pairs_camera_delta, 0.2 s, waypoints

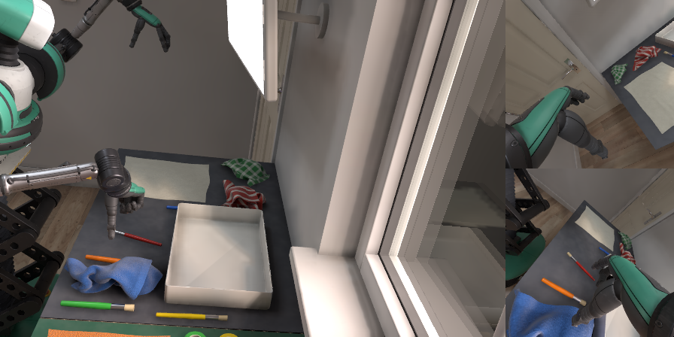R -321 127 1187, -11 89 43, 7 -43 90, 70, tips 15 -11 123, 15 104 124, 6 43 74, -10 40 66, -22 39 59. L -365 -430 1733, -13 89 44, -99 -10 -10, 96, tips 15 12 123, 21 -106 124, 4 -106 125, -13 -107 122, -28 -104 102. Base. Camera 808, 13 -89 -44

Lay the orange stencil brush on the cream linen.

R: position x=+0 y=+4 z=+2 rotation rx=-0.1 ry=+0.0 rz=-0.3 grip=-4 thumb thumb_x=+0 thumb_y=+3 thumb_z=+1 index index_x=+0 index_y=-3 index_z=+1 middle middle_x=+0 middle_y=+0 middle_z=+1 ring ring_x=+0 ring_y=+0 ring_z=+0 little little_x=+0 little_y=+0 little_z=+1 | L: position x=+0 y=-1 z=+0 rotation rx=+0.1 ry=+0.0 rz=+0.0 | base forward=+0 left=+0 turn_left=+0.0
